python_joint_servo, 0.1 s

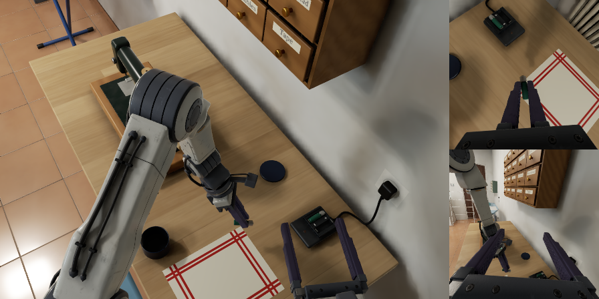R joints -17 19 141 130 73 15, 647 111 418, 44 90 -7, 90 -44 1, 80. L joints 33 51 115 69 29 45, 670 308 87, 29 -36 -89, -61 -78 12, 13. Torso joints 777. Camera 355 -49 1031, 33 49 -81, 85 -53 3
right.servo_j([-0.292, 0.326, 2.469, 2.270, 1.271, 0.255])
right.gripper.move(0.080)
left.servo_j([0.581, 0.886, 2.008, 1.203, 0.509, 0.779])
left.gripper.move(0.013)
torso.move(0.777)

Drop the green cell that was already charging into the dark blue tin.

right.servo_j([-0.292, 0.326, 2.470, 2.271, 1.270, 0.254])
left.servo_j([0.766, 0.877, 2.075, 1.108, 0.600, 0.534])
left.gripper.move(0.010)
